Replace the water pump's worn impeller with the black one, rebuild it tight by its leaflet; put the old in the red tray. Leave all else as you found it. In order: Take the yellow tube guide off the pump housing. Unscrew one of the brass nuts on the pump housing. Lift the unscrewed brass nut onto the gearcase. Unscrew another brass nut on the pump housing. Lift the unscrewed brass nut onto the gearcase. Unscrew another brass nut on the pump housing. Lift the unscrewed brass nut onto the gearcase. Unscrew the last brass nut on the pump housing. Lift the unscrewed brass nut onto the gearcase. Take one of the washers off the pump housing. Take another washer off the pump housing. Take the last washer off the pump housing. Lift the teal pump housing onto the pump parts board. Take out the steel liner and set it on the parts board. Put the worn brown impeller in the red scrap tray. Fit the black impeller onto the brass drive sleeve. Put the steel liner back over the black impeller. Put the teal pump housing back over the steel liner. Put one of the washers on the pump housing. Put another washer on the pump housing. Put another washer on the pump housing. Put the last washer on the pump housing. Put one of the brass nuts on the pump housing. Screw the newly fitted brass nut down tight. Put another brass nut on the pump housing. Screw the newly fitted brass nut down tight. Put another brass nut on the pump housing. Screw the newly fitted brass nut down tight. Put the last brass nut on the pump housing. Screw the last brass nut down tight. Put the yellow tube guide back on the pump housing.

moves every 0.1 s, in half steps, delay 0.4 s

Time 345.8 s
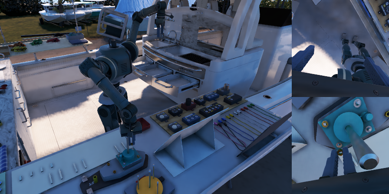C531 R479689442499600500404500472012e429588473 L527585644500600500470500405110e479558696

R501528501
R500528500
R501520499
R500514500
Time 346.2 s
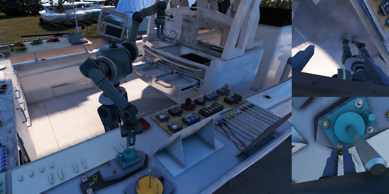C531 R479690442499600500404499471012e430589473 L527585644500600500470500405110e479558696

R500510500
R500506500
R500506500
hold
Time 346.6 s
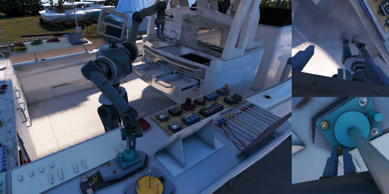C531 R479695442499600500404499471012e431591472 L527585644500600500470500405110e479558696

hold
hold
R501502501500546500500
R501504501500592500500
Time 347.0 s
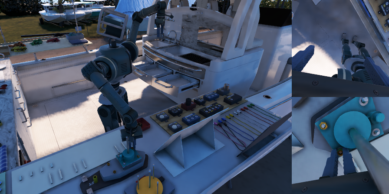C531 R479696442499600500404499471012e432592472 L527585644500600500470500405110e479558696

R501504501500608500500
R501504501500610500500
R501504501500610500500
R501504501501594499510
R501504501501518499506
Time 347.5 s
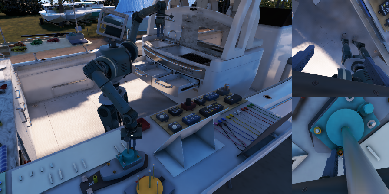C531 R479696442499600500401499515012e436589474 L527585644500600500470500405110e479558696

R500502500500436500500
R500498500500398500500
R500500500500390500500
R500500497499390499500
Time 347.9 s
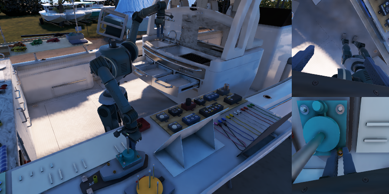C531 R479697442500600500434499575019e441586476 L527585644500600500470500405110e479558696

R499500499499406499491
R500500500500484500500
R500500500500566500500
R501500501500604500500
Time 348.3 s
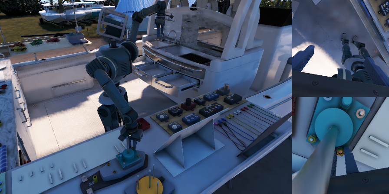C531 R480697442499600500400499509018e434591473 L527585644500600500470500405110e479558696

R501500501501610501496
R501500501501610501500
R501500501500594500510
R501500501500516500506
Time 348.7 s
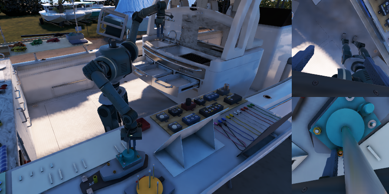C531 R479697442500600500401500515012e436589474 L527585644500600500470500405110e479558696

R501500501500434500500
R499500499500398500500
R499500499500390500500
R500500497500390500500
